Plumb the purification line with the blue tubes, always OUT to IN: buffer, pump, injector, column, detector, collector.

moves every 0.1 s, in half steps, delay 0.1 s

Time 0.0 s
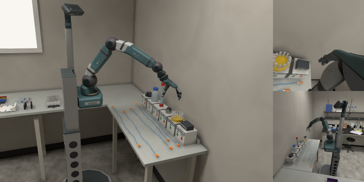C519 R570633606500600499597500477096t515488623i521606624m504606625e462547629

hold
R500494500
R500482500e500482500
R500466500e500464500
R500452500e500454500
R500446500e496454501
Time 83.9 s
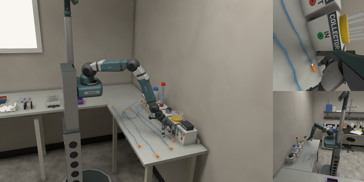C519 R572709601513584447587516547052t515502624i515592626m506544575e499581622

R505514504
R509528505500500500500
R508534502
R500530500
R481518495498500499500
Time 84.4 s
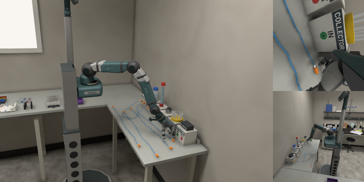C519 R574713601514584447587515547052t515502624i515592626m506544575e500586622

R466506486494498498500
R459500484495498496500
R463496485495500496500t500502499i500497498
R482470491t501508494i501489486
R499450498t501512486i501488482
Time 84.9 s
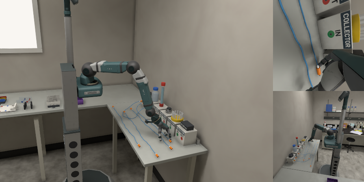C519 R566715598516582444587515547051t515502624i515591625m506544575e500585620

R504460501500498500500t500511484i501490486
Rt500510488i501491494
R501498498t501511494i501490499
R501500498500500500500i501494500
Rt501503499i501496500
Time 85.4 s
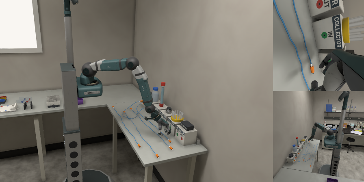C519 R566708598516581444587516548024t516519607i517572608m506544575e498579620

R500500500
Rt500499500
Rt500502500
Rt500501499i500497498m500499499
R510506501500500494500t500502500i499500500
R520512502499500487500
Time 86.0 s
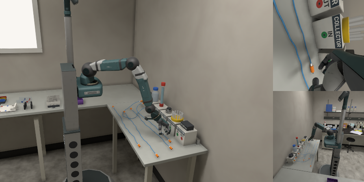C519 R566708598517581444587515547016t517524606i517567607m506544574e499580620

R526518503499502483500i500501501
R529518502498502479500t500501500
R526516503497500480500
R522512504498500485500
R512508503
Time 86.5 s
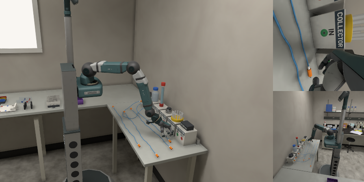C519 R573712598528577443588503547015t517526606i517568608m506543574e500587620

hold
hold
hold
R506518493
R512536487500502500500
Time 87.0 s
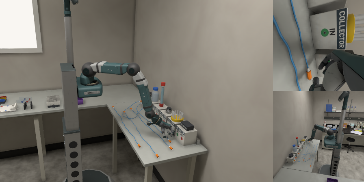C519 R575714598530576442589500546015t517526606i517568608m506543574e500591621

R510542488
R504534495
R500520500
hold
hold
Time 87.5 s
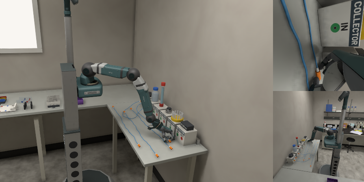C519 R576721597530576442589500546014t517526606i517567608m506543574e501598620

Rt501505500i501495500
hold
hold
Ri500495500
Ri500495500
Rt500502500i500495500
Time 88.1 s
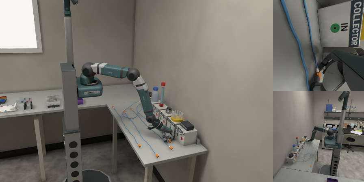C519 R576721597530576442589500546007t518531606i518563608m506543574e501598620

Rt500503500i501495500
Rt500504500i500495500
Rt501504498i501496498
Rt502514492i503487492m500501498
Rt503522485i505480484m500500497
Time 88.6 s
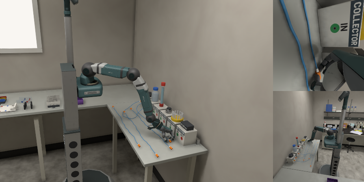C519 R576721597530576442589500546003t517533607i518558608m506543574e501598620

Rt504525483i506478483m500500497
Rt504526482i506476482m500500497
R500496500m500500497
R500490500m500500497
R501480498t503525483i505477483m500500497
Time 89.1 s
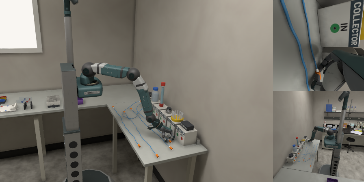C519 R576721597529576442589500546002t518534607i518558608m506543569e501598620

R498470499t502521486i505481487m500500497
R493462502t500518488i503484490m500500497
R486460506t500514491i503488493m500500497
R486464506t499513491m500500497
R488472505t500513492m500501498
